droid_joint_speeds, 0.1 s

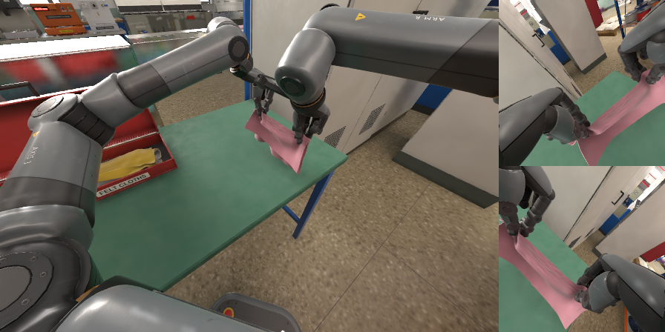R joints 108 50 -80 96 -101 97 -83, 530 -26 141, -2 1 -100, 86 -51 -3, 0, tips 17 41 122, 24 54 125, 6 51 123, -14 43 57. L joints 78 61 -52 97 93 -70 11, 632 104 154, -6 -3 -100, -72 70 2, 0, tips 14 -39 124, 24 -50 125, 6 -51 124, -14 -43 56. Torso joints 462. Base. Head 14 46. Camera 129 20 418, 68 17 -72, 25 -97 0

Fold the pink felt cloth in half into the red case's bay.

[0.01, -0.01, 0.01, -0.03, 0.01, 0.01, -0.02, 1.00, 0.000, 0.000, 0.000, 0.000, 0.000, 0.000, 0.000, 0.000, 0.000, 0.000, 0.000, 0.000, -0.05, 0.03, 0.07, 0.02, 0.09, 0.05, -0.09, 1.00, 0.000, 0.000, 0.000, 0.000, 0.000, 0.000, 0.000, 0.000, 0.000, 0.000, 0.000, 0.000, 0.000, 0.000, 0.000, 0.00, 0.00, 0.00]
